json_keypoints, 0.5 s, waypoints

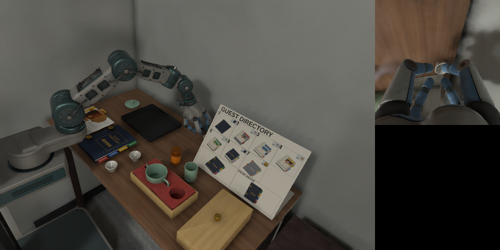R 766 -207 864, 29 -24 -93, 71 -60 37, 33, tips 0 -27 157, 26 0 157, 0 26 158, -26 0 157. Base. Camera -27 -922 1651, 57 58 -59, 75 -66 7
{"arm": {"points": [731.2, -178.3, 975.6, 747.0, -190.7, 854.3, 784.8, -222.8, 874.3], "thumb": [0.0, -26.6, 157.0], "index": [26.1, 0.0, 157.3], "middle": [0.0, 25.9, 157.7], "ring": [-25.9, 0.0, 157.1]}, "base": [0.0, 0.0, 0.000]}

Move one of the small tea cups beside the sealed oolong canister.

{"arm": {"points": [748.1, -191.4, 922.3, 763.8, -204.9, 801.1, 801.9, -236.6, 821.4], "thumb": [0.0, -26.6, 157.7], "index": [26.2, 0.0, 157.9], "middle": [0.0, 26.1, 157.9], "ring": [-26.4, 0.0, 157.6]}, "base": [0.2, 0.0, 0.000]}
